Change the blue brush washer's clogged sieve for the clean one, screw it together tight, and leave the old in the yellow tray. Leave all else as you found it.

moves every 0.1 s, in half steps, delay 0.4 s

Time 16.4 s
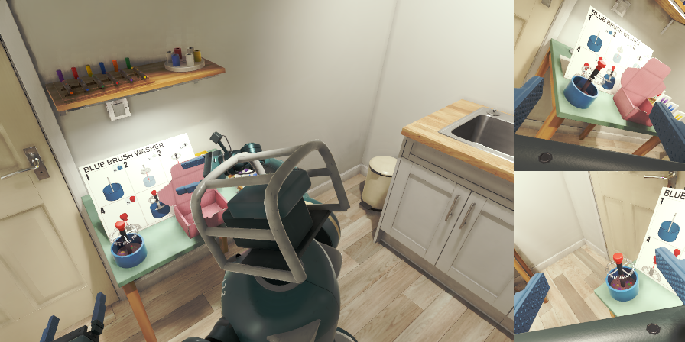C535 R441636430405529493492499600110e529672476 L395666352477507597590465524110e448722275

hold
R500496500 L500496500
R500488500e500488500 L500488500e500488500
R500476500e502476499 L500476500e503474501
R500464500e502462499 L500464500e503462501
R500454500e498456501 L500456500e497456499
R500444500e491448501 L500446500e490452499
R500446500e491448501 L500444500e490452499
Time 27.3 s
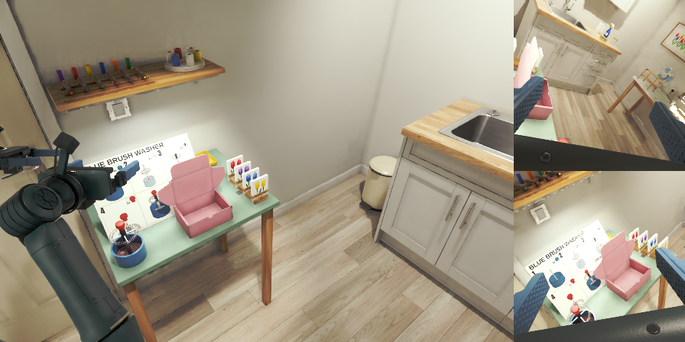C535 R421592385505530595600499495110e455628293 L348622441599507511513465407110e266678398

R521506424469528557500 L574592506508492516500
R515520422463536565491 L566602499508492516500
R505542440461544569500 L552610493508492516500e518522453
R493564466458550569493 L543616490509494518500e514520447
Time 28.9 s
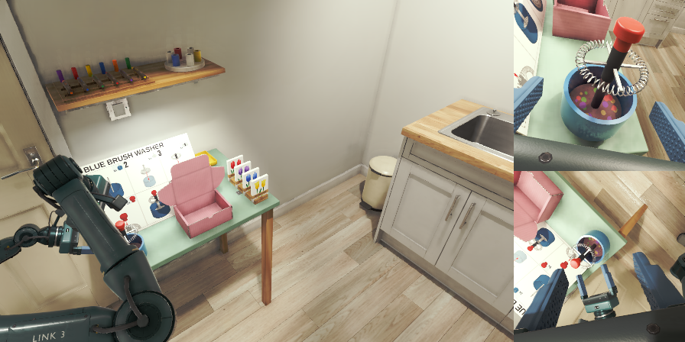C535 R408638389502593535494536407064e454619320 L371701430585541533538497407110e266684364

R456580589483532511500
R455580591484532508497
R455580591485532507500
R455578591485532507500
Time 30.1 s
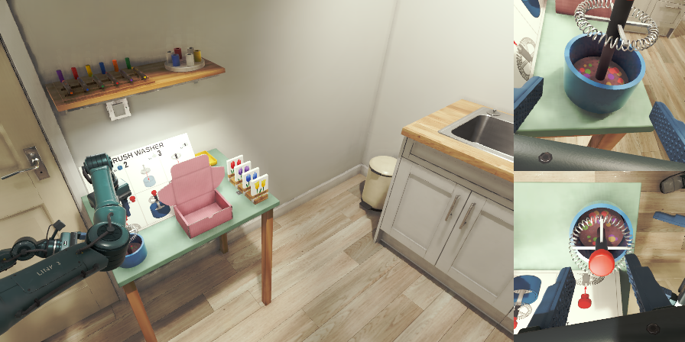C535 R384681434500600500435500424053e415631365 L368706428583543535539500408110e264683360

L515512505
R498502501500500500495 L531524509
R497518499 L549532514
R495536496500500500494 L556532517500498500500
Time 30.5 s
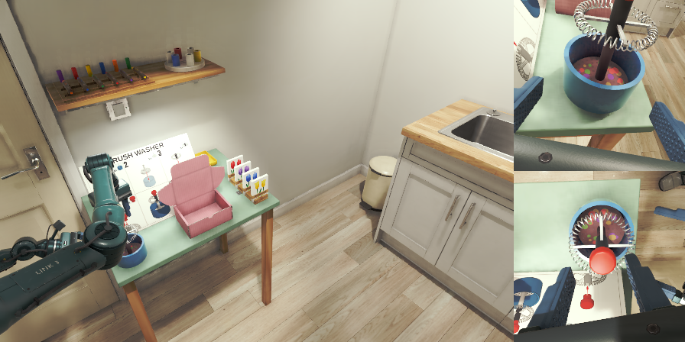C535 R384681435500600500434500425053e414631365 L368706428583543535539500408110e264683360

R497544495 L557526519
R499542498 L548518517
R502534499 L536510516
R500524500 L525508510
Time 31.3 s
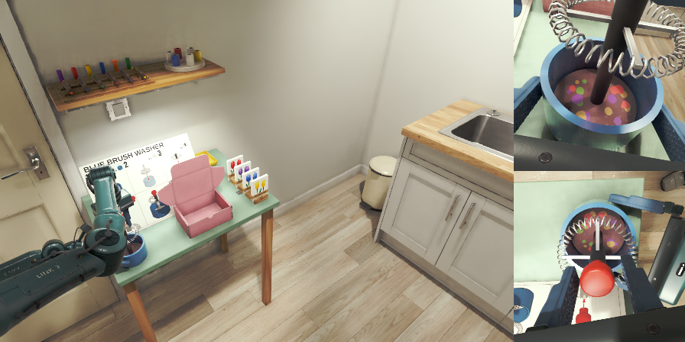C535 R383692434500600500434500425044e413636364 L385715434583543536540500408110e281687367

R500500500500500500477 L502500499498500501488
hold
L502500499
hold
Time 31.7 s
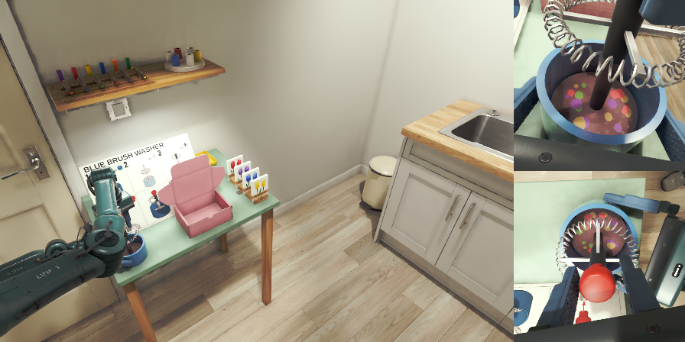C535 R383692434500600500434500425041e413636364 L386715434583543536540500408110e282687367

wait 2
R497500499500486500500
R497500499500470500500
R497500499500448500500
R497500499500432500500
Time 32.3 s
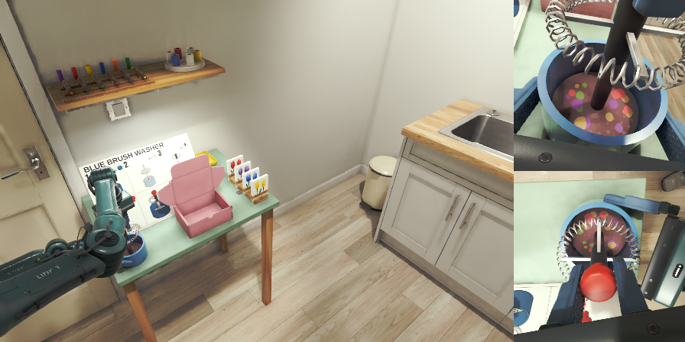C535 R383692434500600500434500425029e413636364 L386715434582544536540500408108e282687367

R498500501500416500500
R498500501500406500500
R498500501503392501500
R498500501503384501500
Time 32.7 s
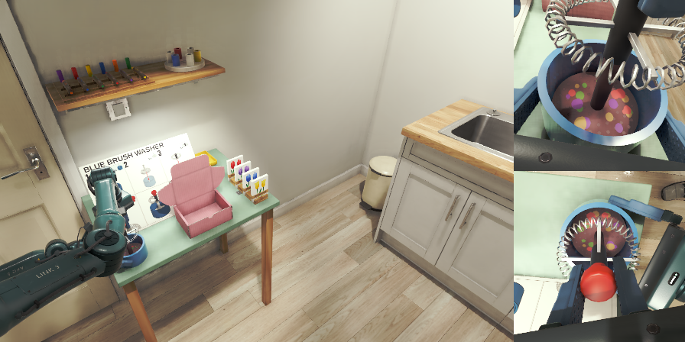C535 R383692434500600500454500411029e413635365 L386715434582544536540500408108e282687366

R499500503503380501500
R498500504503378501500
R498500504503378501500
R498500504503380501500
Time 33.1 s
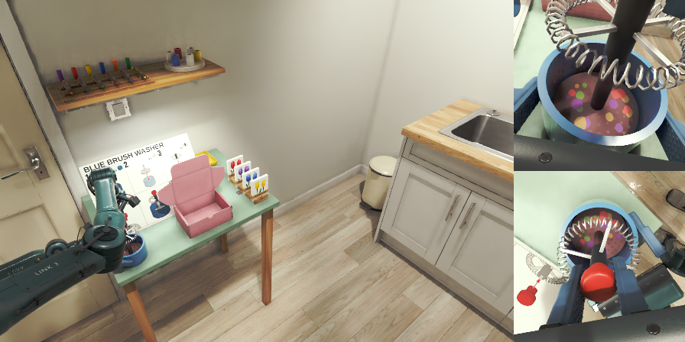C535 R383692434500600499522499402029e414633365 L386715434582544536540500408108e282687367

R497500507504380502500
R496500505504378502500
R496500505502378503500
R495500503501380502500
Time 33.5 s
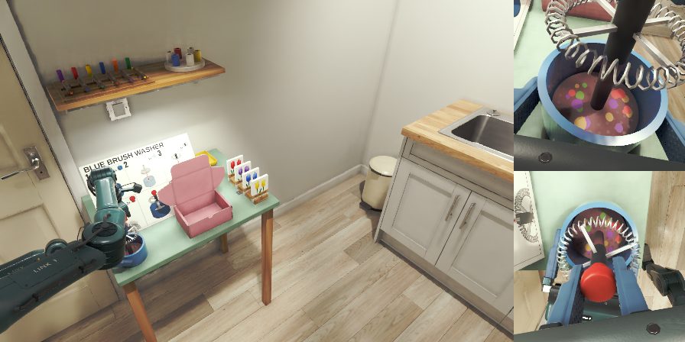C535 R383692433501600499588499453029e414630366 L386715434582544536540500408108e282687367

R495500503501378502500
R495500503501378502500
R495502503501378502500
R495500503503378501500
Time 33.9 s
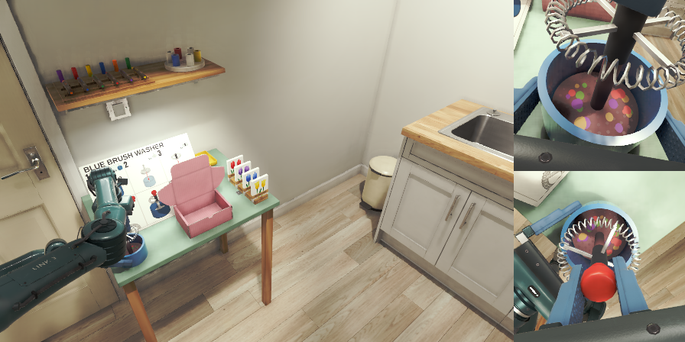C535 R384692434501600499594500535029e415628366 L386715435582544536540499408108e282687367

R492500503503378501500
R495500503503378501500
R495500503503378501500
R495502503503378501500 L502502499500502500500
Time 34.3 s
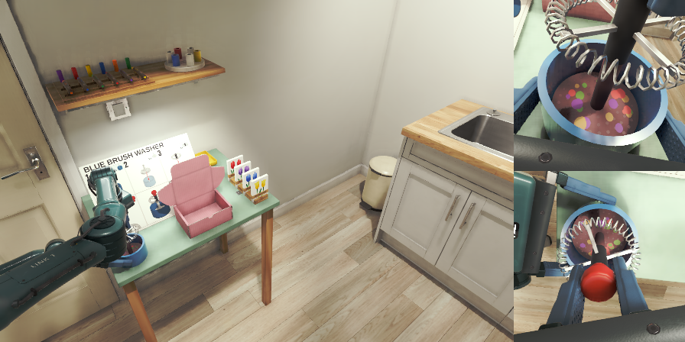C535 R384692434501600499535500594029e415626366 L386715434583543536540499408108e282687367

R494500501503380501500
R495500503503378501500
R495502503501378502500 L503502501
R497500502501386502500
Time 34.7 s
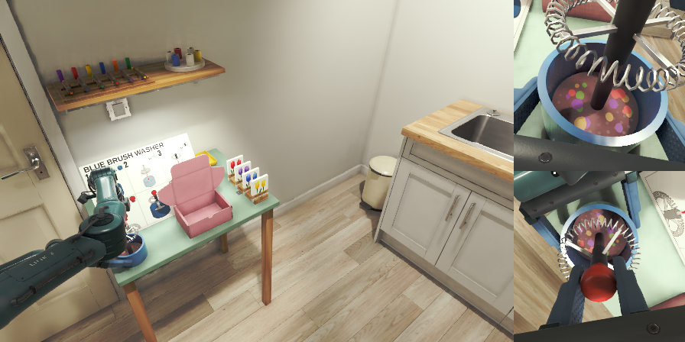C535 R384692434501600499452501588029e415625367 L386715434582543536540500408108e282687367

R496500500502426503500
R496500500502468503500
hold
hold
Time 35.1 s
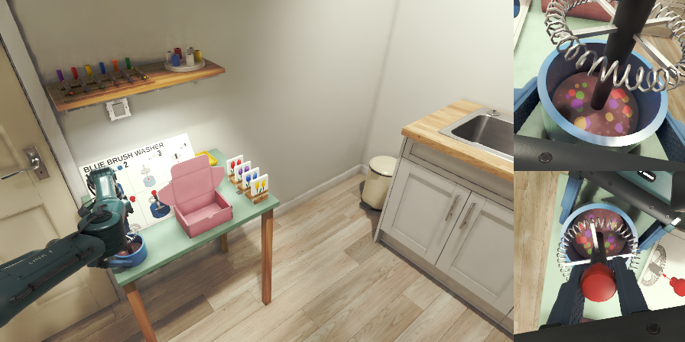C535 R384692434501600499402501522029e415624367 L386715434583544536540500408108e282687367

R496500500499500503510
hold
hold
hold
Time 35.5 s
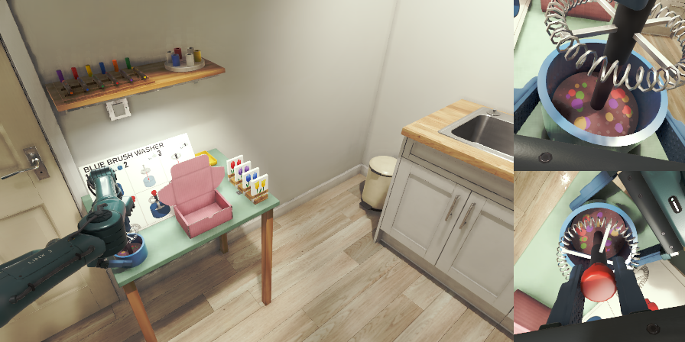C535 R384692434501600500400501499029e415624367 L386715434583544536540500408108e282687367

R502500499500508500500
R502500499500550500500
R500500500500596500500
R500500500498620501500e499512498
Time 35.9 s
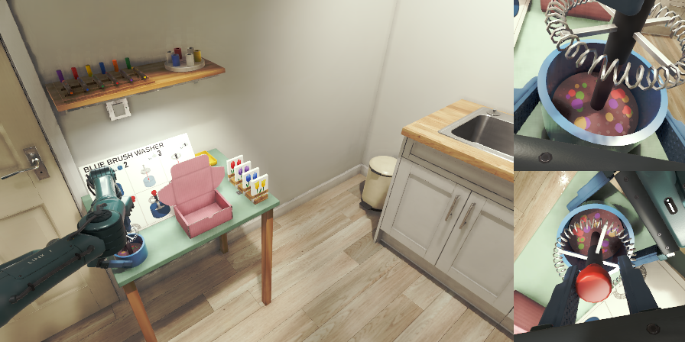C535 R383692434500600500400500498039e415624367 L386715434583544536539500408108e282687367

R500500500498626501500
R500500500498626501500
R501500502500624500500
R500500500500626500500
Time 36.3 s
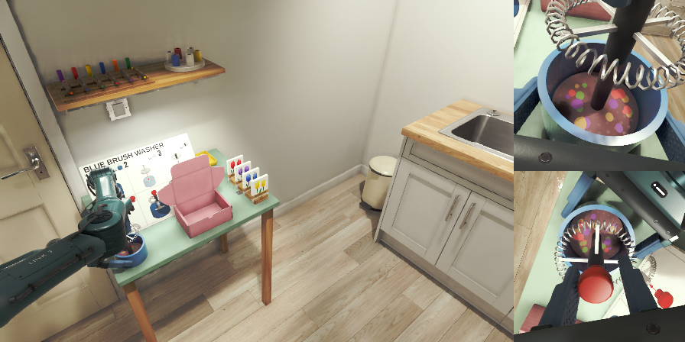C535 R383692434500600500409500542039e415625367 L386715434583544536539500408108e282687367

R500500500498626501500
R500500500498626501500
R500502500498626501500
R500500500500624500500
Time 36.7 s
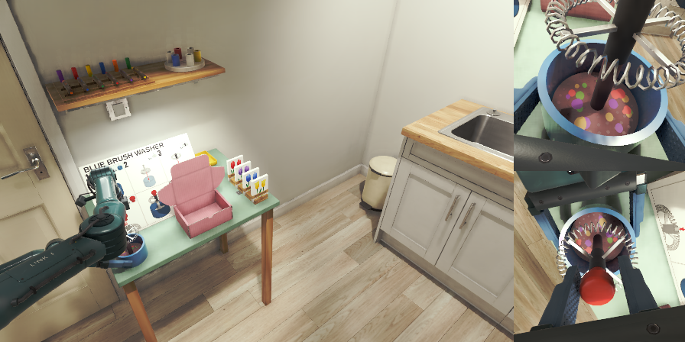C535 R383692434500600500476500597039e415626366 L386715434583544536539500408108e282687367

R501500502500626500500
R500500500500624500500
R500500500498624501500e498516497
R500500500498626501500
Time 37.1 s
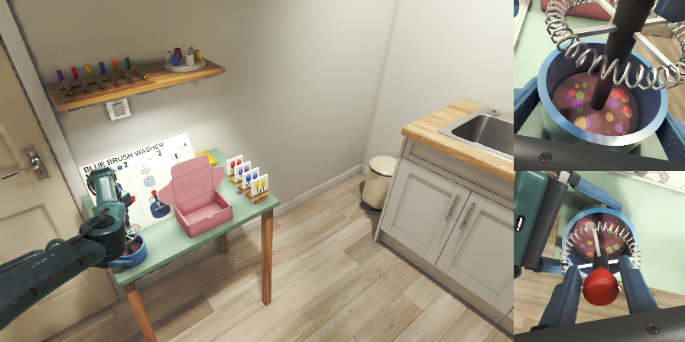C535 R383692434500600500561500579039e415627366 L386715434583544536539500408108e282687367

R500502500498626501500
R500500500500626500500
R500502500500626500500
R500500500498624501500
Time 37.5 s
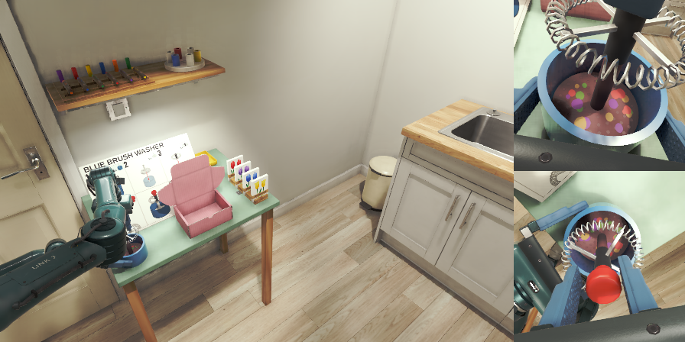C535 R383692434500600500600500502039e415630366 L386715434583544536539500408108e282687367

R500500500498624501500
R500500500498626501500
R500502500498618501480
R500502500500576500500
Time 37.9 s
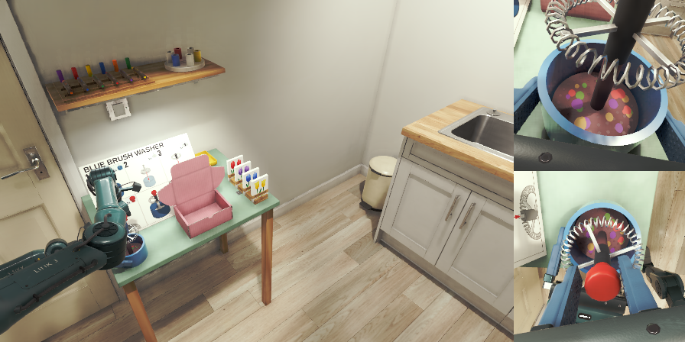C535 R383692434500600500564500423039e414632365 L386715434583544536539500408108e282687367

R500500500499530498500
hold
R500500500500492500500
R500500500500450500500
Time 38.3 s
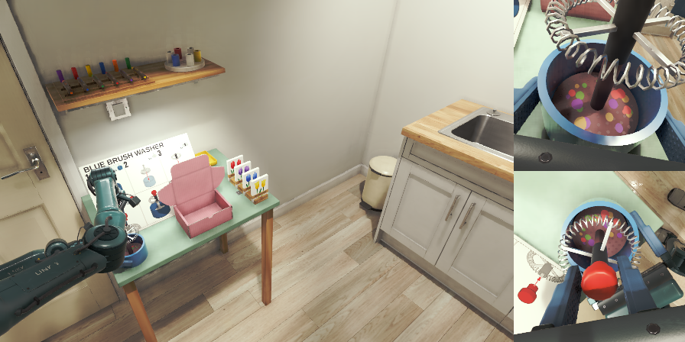C535 R383692434499600500484500401030e414634365 L386715434583544536539500408108e282687367

R500500500500404500500
R501500502502380499500
R501500502502376499500
R499500503503374501500
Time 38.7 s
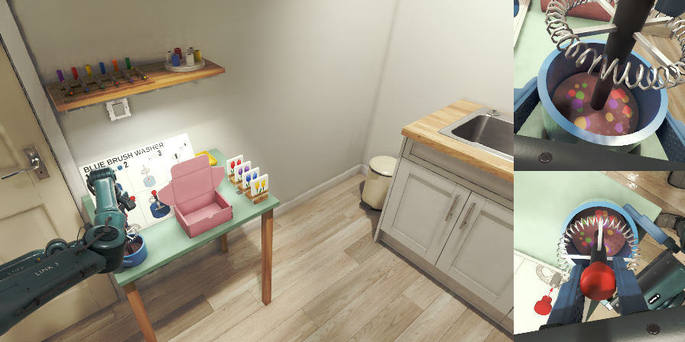C535 R383692434500600500484500401029e414633365 L386715434583544536539500408108e282687367

R500500504503372501500
R499500506503374501500
R498500504503374501500
R496500505503374501500
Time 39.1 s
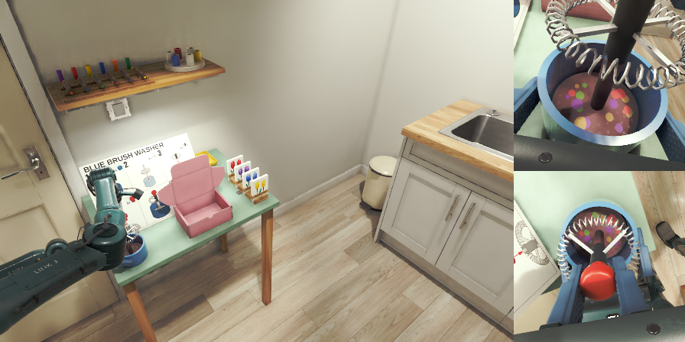C535 R383692433500600499563499423029e415631365 L386715435583544536540500408108e282687367

R496500505501374502500
R496500505501374502500
R493500504501374502500
R493502504503374501500
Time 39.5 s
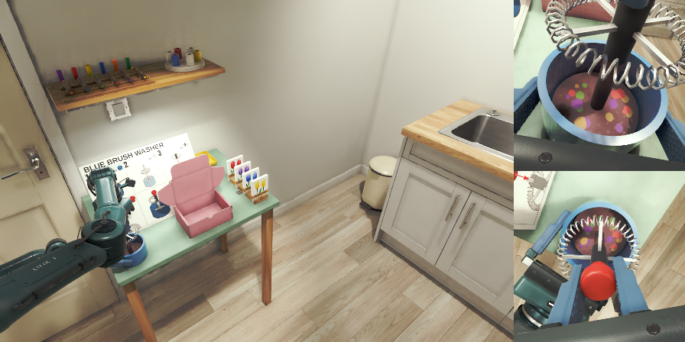C535 R384692433501600499600499501029e415628366 L386715435583543536540499408108e282687367

R492502503501374502500
R494502501501374502500
R494502501501372502500
R494502501503374501500
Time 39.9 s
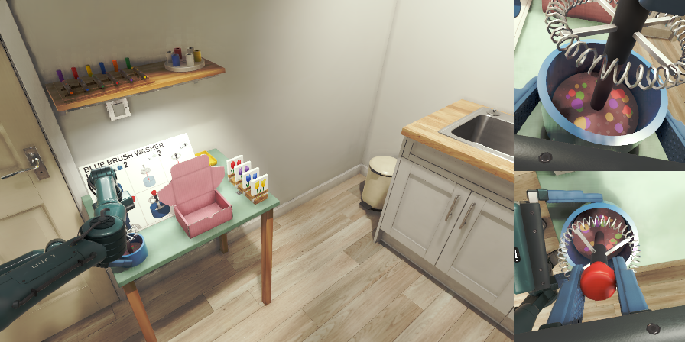C535 R384692434501600499562500579029e415626366 L386715435583543536540499408108e282687367

R492502503503374501500
R492502503503374501500
R493502500501374502500
R493502500501372502500
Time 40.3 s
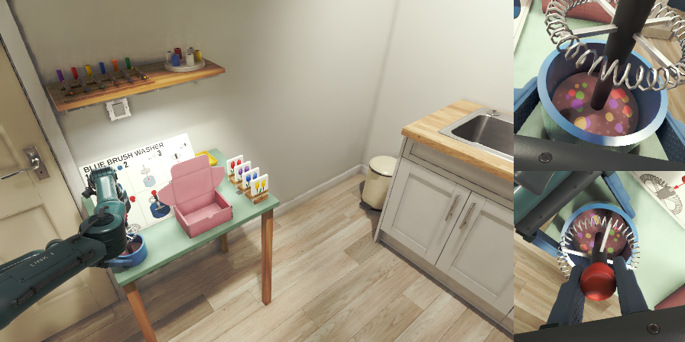C535 R384692434501600499477501597029e415625367 L386715435583543536540500408108e282687367

R493500500501382502500
R494500499502424503500
R494500499500470504500
R494500499499494503500
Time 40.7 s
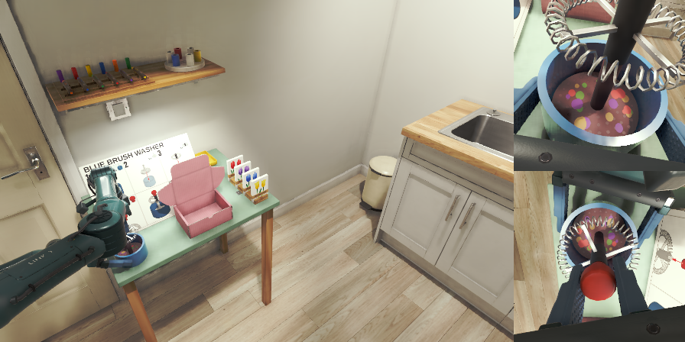C535 R384692434501600500410501543029e415624367 L386715434583543536540501408108e282687367

R494500499
R500500500500500500500
hold
hold
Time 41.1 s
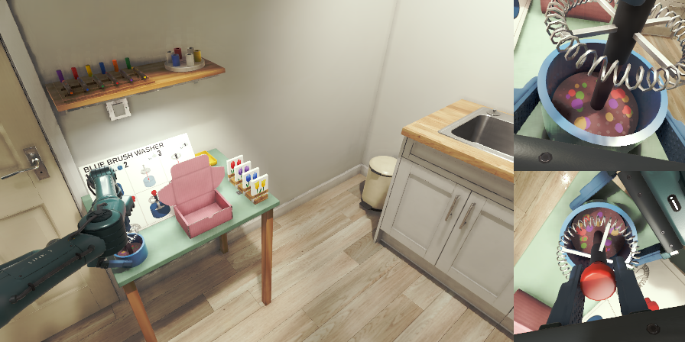C535 R384692434501600500400501499029e415623367 L386715434583544536539501408108e282687367

hold
R500500500500502500510
hold
hold
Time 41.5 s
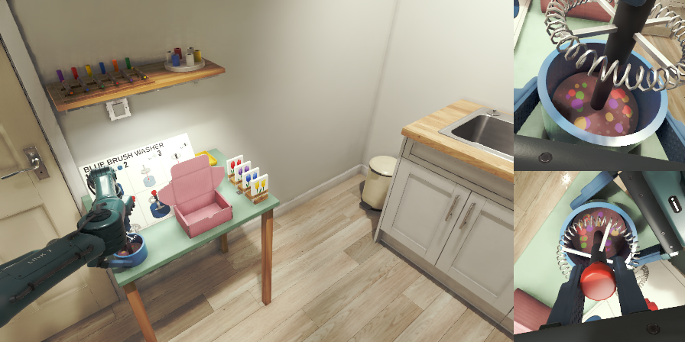C535 R384692434501600500400501498029e415623367 L386715434583544535539500408108e282687367

hold
R500500500500502500500
R499500498501540502500
R496500498499588503500
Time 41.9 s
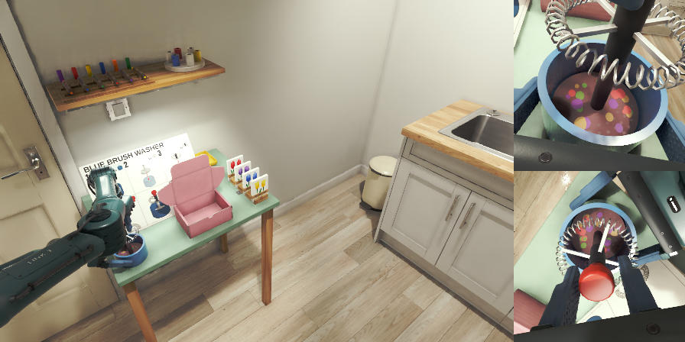C535 R384692434501600500400501499039e415623367 L386715434583544535539500408108e282687367

R497500499499618503500
R497500499498624501500
R500500500500626500500
R500500500500626500500
R500500500498624501500
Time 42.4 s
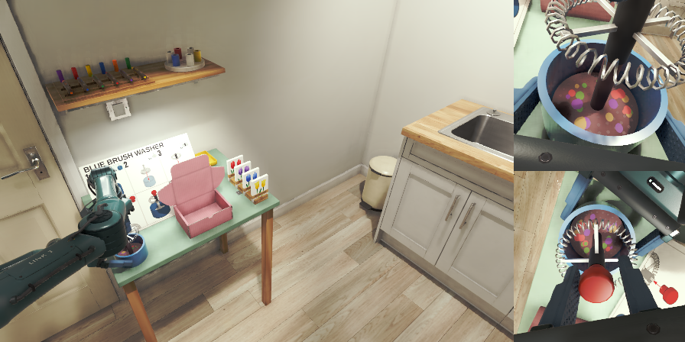C535 R383692434500600500412500548039e415624367 L386715434583544535539500408108e282687367

R499500498498626501500
R500502500500626500500
R500502500500626500500
R500500500498626501500
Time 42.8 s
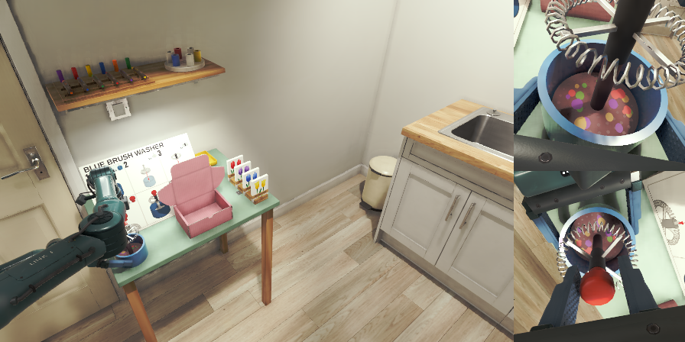C535 R383692434500600500483500599039e415625367 L386715434583544535539500408108e282687367

R500498500498626501500
R500500500500626500500e499514498
R500502500500624500500
R500502500500624500500
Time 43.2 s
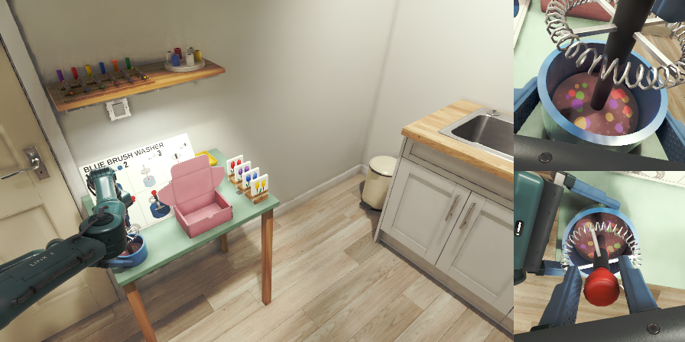C535 R383692434500600500566500575039e415626366 L386715434583544536539500408108e282687367

R501500502500626500500
R500500500498626501500
R499500498498626501500
R500500500498624501500
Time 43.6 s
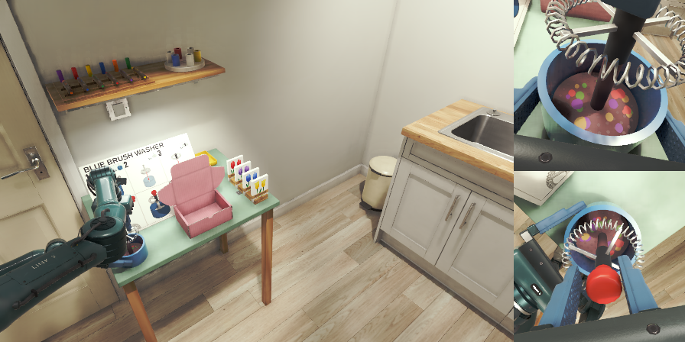C535 R383692434500600500600500495039e415628366 L386715434583544536539500408108e282687367

R500500500500624500500
R500500500500626500500
R500500500498622501480
R500500500498588501500
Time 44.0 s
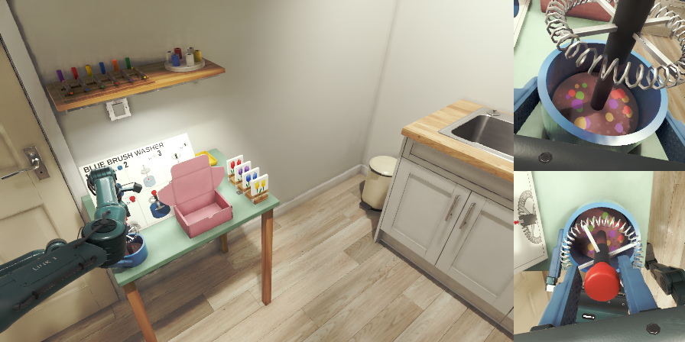C535 R383692434500600500559500419039e415630366 L386715434583544536539500408108e282687367

R500500500500538500500
hold
R500500500500496500500
R500500500500460500500
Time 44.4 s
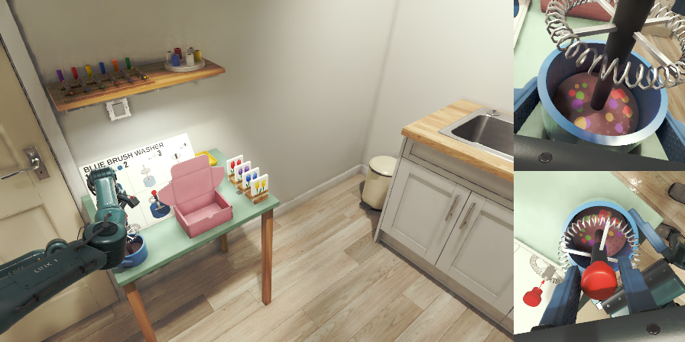C535 R383692434500600500482500402030e415631365 L386715434583544536539500408108e282687367

R500500500502412499500
R500500500502382499500
R499500503502374499500
R499500503502374499500
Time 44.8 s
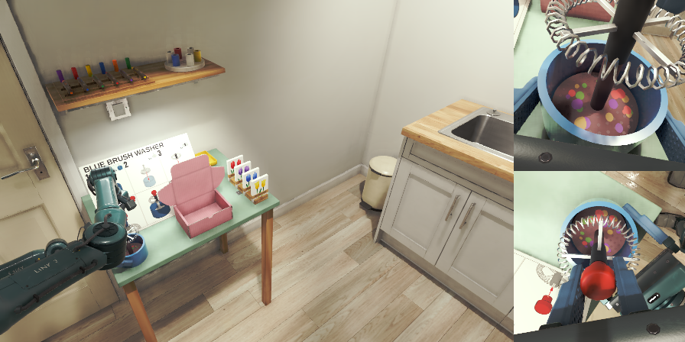C535 R383692434500600500489500401029e415631365 L386715434583544536539500408108e282687367

R498500504503374501500
R498502504503374501500
R498502504503374501500
R496502505503374501500
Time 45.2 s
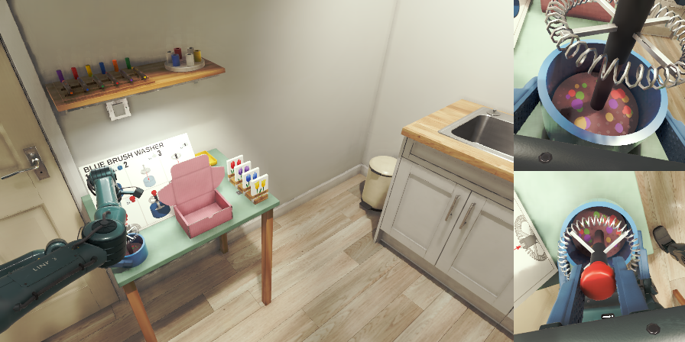C535 R383692433500600499568499427029e415629366 L386715435583544536540500408108e282687367

R496502505501374502500
R495502503501374502500
R495502503501374502500
R493502504501374502500
